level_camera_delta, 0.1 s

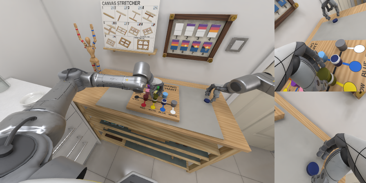R 515 478 470, 1 100 2, 21 -2 98, 51, tips 13 17 134, 26 83 136, 7 84 135, -11 44 71. L 123 433 450, 2 100 1, -84 2 -54, 31, tips 14 -24 134, 26 -72 136, 7 -72 136, -11 -47 60. Base. Camera 532, 0 67 74, 100 0 0

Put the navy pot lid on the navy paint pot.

R499521499500500500491t501504500i500494500m500495500r500500500 L500514501500500500485t499489498i499506499m500505498r500500500 B500500500
